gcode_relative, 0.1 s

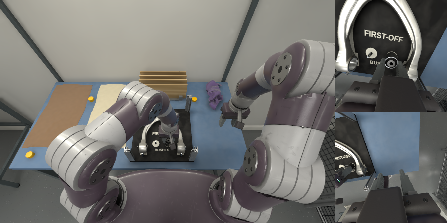R 362 -264 229, 0 0 -100, -1 -100 0, 45. L 351 -4 68, 0 2 -100, -1 -100 -2, 34. Base. Head 0 56. Camera 13 -1 838, 56 0 -83, 0 -100 0

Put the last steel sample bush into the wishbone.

T2 G91 G1 X-0.1 Y0.2 Z10.7 A0.0 B0.0 C0.0 S38.5
